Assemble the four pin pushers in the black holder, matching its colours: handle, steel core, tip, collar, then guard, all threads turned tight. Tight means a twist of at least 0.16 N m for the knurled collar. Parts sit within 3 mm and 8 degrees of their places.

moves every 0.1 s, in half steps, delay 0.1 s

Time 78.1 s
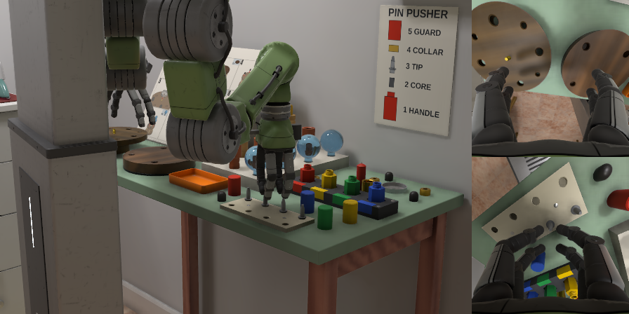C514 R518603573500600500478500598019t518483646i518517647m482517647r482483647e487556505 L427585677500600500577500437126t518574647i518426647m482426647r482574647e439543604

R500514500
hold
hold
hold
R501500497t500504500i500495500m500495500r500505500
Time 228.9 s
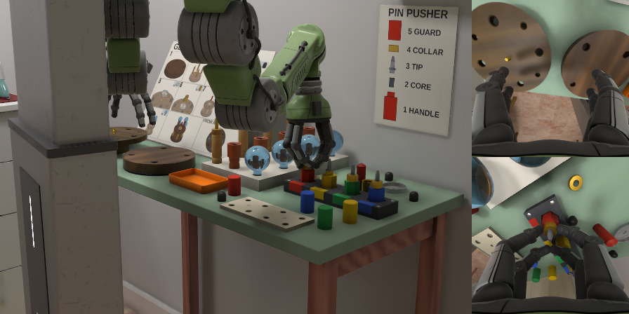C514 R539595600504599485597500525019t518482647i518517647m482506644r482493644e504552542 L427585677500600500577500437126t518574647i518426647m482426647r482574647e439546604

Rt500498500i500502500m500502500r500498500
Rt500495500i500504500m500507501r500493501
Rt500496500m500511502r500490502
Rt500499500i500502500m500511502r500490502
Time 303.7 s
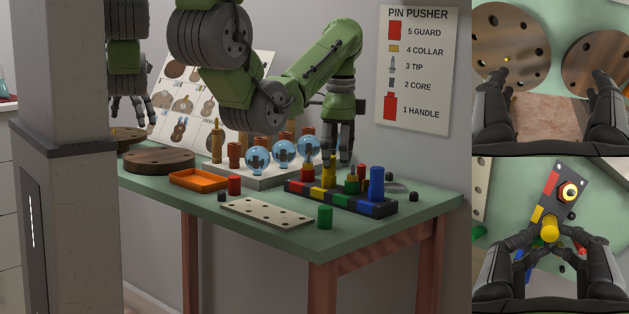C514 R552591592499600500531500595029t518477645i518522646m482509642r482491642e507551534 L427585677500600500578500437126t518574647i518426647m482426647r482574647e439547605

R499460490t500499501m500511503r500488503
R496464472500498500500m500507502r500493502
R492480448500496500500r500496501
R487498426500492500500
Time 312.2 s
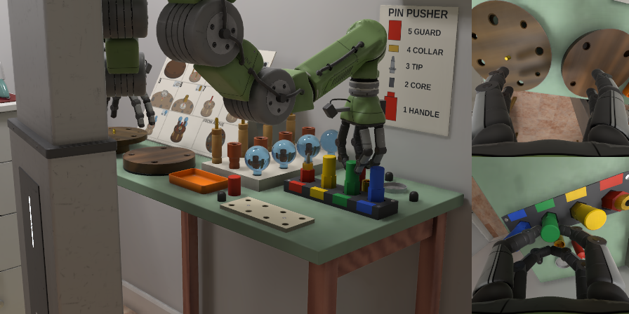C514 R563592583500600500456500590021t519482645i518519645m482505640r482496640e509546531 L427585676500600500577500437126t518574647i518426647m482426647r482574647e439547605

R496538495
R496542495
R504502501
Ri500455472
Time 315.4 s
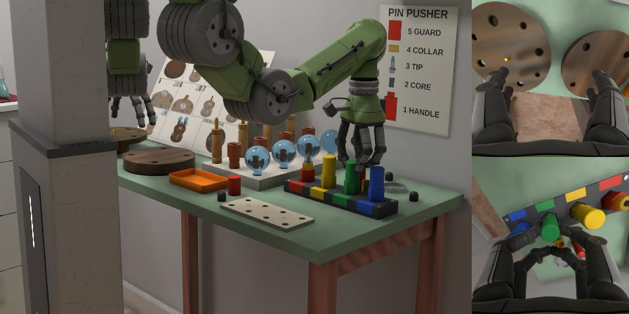C514 R563591583500600501456499590021t519482645i518519645m482505640r482496640e509546531 L427585677500600500577500437126t518574647i518426647m482426647r482574647e439547605

R499508496
R499508496
hold
hold
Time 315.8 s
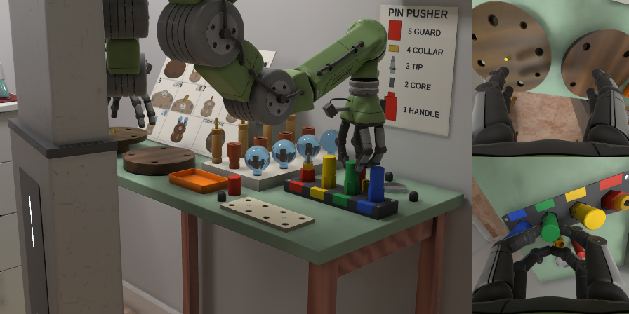C514 R563591583500600501456499590021t519482645i518519645m482505640r482496640e509546531 L427585677500600500577500437126t518574647i518426647m482426647r482574647e439547605

hold
R499504496500498500500t500526488i500462480m500476486r500524485
R497500497500494500500t500509497i500486495m500491496r500509496
R497498499t500499500i500500501m500499500r500500501
R499500498t500499500i500501500m500501500r500499500
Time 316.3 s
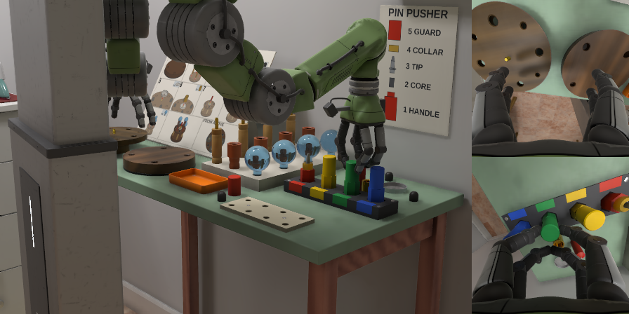C514 R563591584500600501454500589023t519481645i518519645m482506641r482495641e509546531 L427585677500600500577500437126t518574647i518426647m482426647r482574647e439547605

R499500496t500499499i500501499m500501499r500499499
R499498496t500499499i500501499m500501499r500499499
R499494496500504500500t500495500i500504500m500507501r500493501
R499488496500506500500t500493501i500506501m500514503r500486503
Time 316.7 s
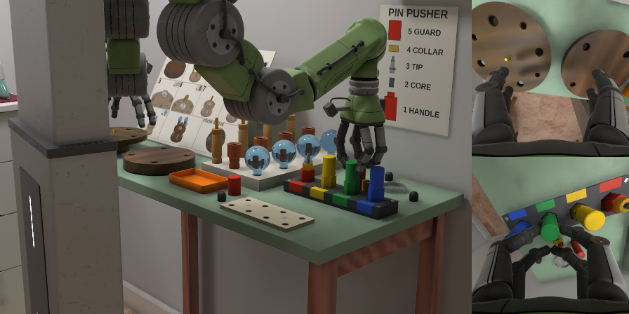C514 R563591583500600500454500589028t519478645i518522645m482508641r482492641e509546531 L427585677500600500577500437126t518574647i518426647m482426647r482574647e439547605

R496476495m500515504r500485504
R488468489t500500501i500501501m500510504
R467474478500498500500t500503501m500505503r500494502
R446486466500496500500m500503502
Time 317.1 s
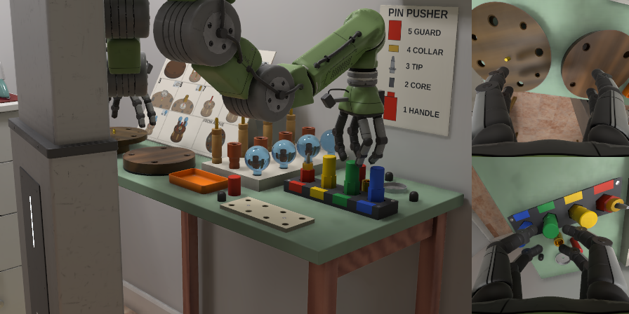C514 R561586582500600501456500590037t519473646i518526646m482523646r482478645e508544530 L427585677500600500577500437126t518574647i518426647m482426647r482574647e439547605

R424496459500494500500r500498501
R406504457498490501500m500501500
R399510466498490501500
R396514481500488500500
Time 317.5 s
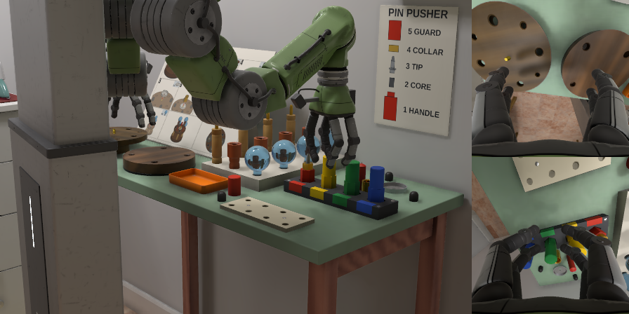C514 R543585574501600500451500587034t519475646i518525646m482525647r482475646e496546520 L427585677500600500577500437126t518574647i518426647m482426647r482574647e439547605

R395518503501486502500
R395520522499486503500
R405522544499486503500
R414522562501486502500
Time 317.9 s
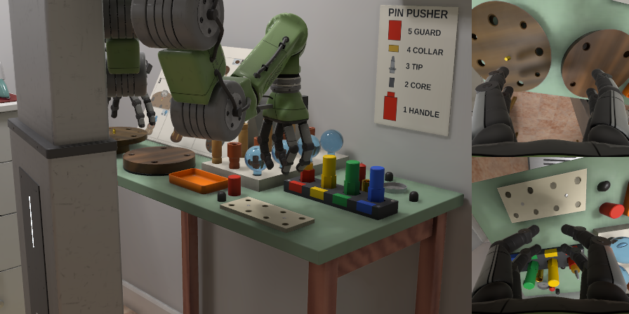C514 R521589576501600500443501582034t519475646i518525646m482525647r482475646e488548509 L427585677500600500577500437126t518574647i518426647m482426647r482574647e439547605

R425522575501488502500
R434520583501490502500
R449518577501494502500
R464516566501496502500
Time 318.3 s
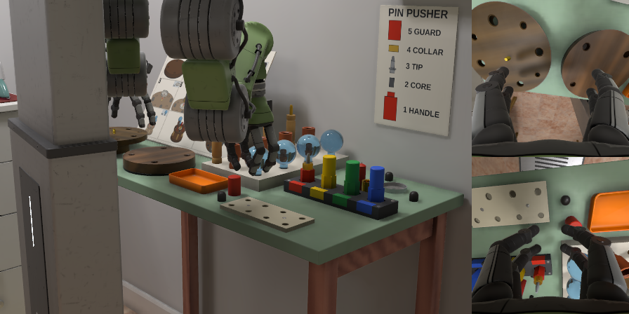C514 R505593592501600499436501577034t519475646i518525646m482525647r482475646e491551518 L427585677500600500577500437126t518574647i518426647m482426647r482574647e439547605

R475514545503496501500
R488512525
R495506510
hold
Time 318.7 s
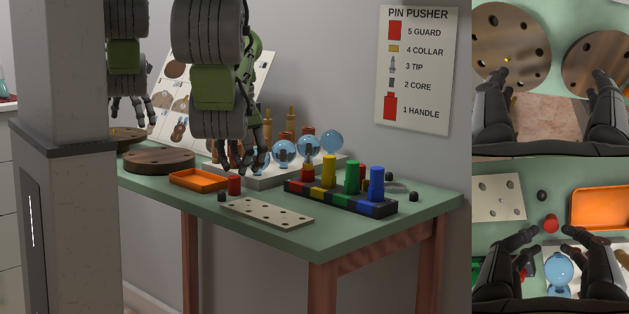C514 R501597601501600500435501576034t519475646i518525646m482525647r482475646e492552527 L427585677500600500577500437126t518574647i518426647m482426647r482574647e439547605

hold
hold
R500506500e501514504
R500512500501500502500
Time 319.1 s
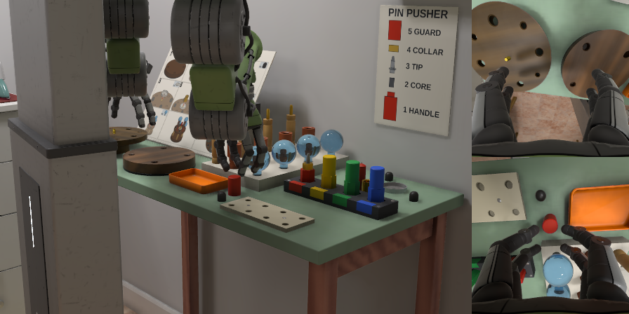C514 R501597601501600500435500576034t519475646i518525646m482525647r482475646e492552526 L427585677500600500577500437126t518574647i518426647m482426647r482574647e439547605

R501520497
R501524497500500500500
R499524496
R499516496t500502500i500498500m500497500r500502500
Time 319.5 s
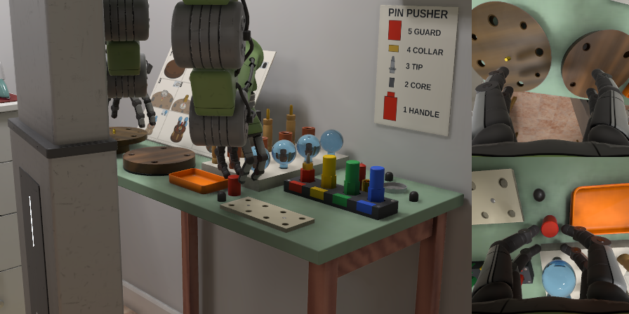C514 R501602601500600500435500576034t519475646i518525646m482525647r482475646e492555526 L427585677500600500578500437126t518574647i518426647m482426647r482574647e439547605

R499508498t500505500i500492500m500495500r500505500
Ri500490500m500495500
Rt500505500i500496500m500495500r500505500
R501500496t499500500i500501500m500495500r500505500
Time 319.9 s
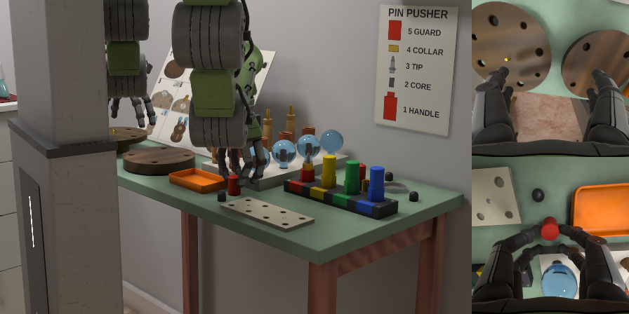C514 R501603601500600500435500576025t519479647i518520647m482520647r482479646e492556526 L427585677500600500578500437126t518574647i518426647m482426647r482574647e439547605

Rm500495500r500505500
Rt500513495i500479492m500483493r500517493
R499500498t500527487i500461480m500467481r500533481
Rt500536479i500451467m500459469r500541470
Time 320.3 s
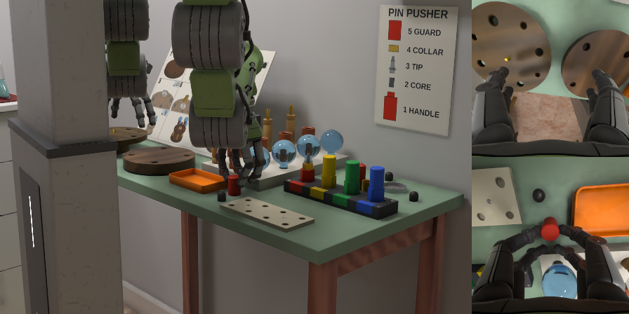C514 R501603601500600500435500576023t518480646i518519646m482508643r482492643e492556526 L427585677500600500577500437126t518574647i518426647m482426647r482574647e439547605

Ri500453468m500468476r500531477
Ri500452468r500531478
R501498497t501535480
R502490495500498500500
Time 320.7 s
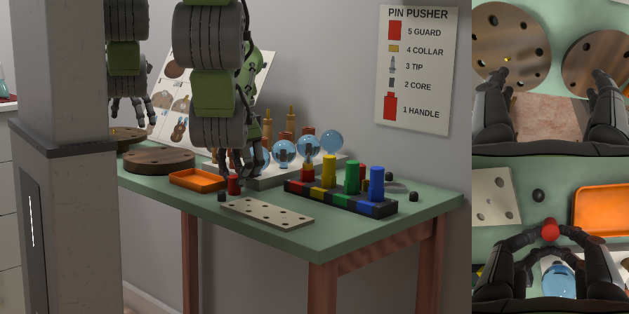C514 R501603601500600500435500576021t518482645i518519646m482505641r482495641e492556526 L427585677500600500577500437126t518574647i518426647m482426647r482574647e439547605

R506482487
R522476471500494500500
R537472455500490500500
R552468442500484500500
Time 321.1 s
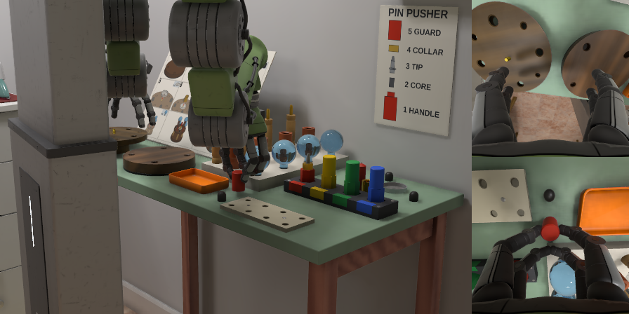C514 R504599597500600500432500573021t519482645i518519646m482505641r482495641e492555524 L427585677500600500577500437126t518574647i518426647m482426647r482574647e439547605

R565462439500478500500
R575458453500472500500
R580456474499468498500
R579456506497466499500
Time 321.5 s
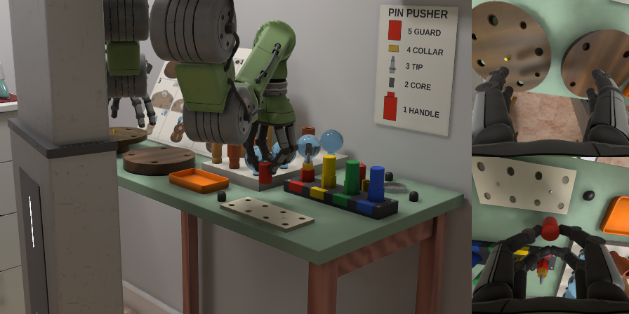C514 R519591586499600501420499560021t519482645i518519646m482505641r482495641e492552517 L427585676500600500577500437126t518574647i518426647m482426647r482574647e439547605

R573458538497466499500
R562462563499472498500
R552468577501476497500
R539478575501484497500
